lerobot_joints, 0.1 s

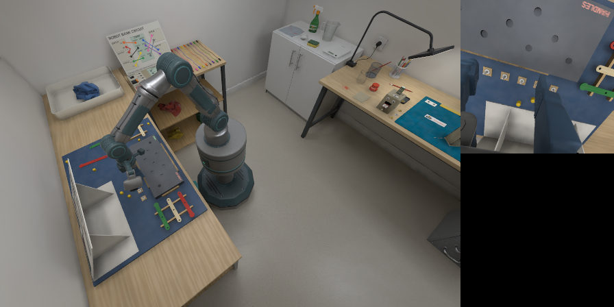R joints -10 17 104 0 59 10, 525 83 941, 0 0 -100, 0 100 0, 90. Torso joints 48. Base. Camera 399 710 1778, -31 -47 -83, -82 58 -2
{"j1.pos": -9.5, "j2.pos": 17.2, "j3.pos": 103.9, "j4.pos": 0.0, "j5.pos": 58.9, "j6.pos": 9.5, "grip.pos": 100, "t1.pos": 47.8, "forward.pos": 0.0, "left.pos": 0.0, "turn_left.pos": 0.0}

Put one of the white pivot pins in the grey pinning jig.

{"j1.pos": -9.4, "j2.pos": 17.4, "j3.pos": 103.9, "j4.pos": 0.5, "j5.pos": 58.5, "j6.pos": 9.2, "grip.pos": 100, "t1.pos": 47.7, "forward.pos": 0.1, "left.pos": 0.0, "turn_left.pos": 0.0}
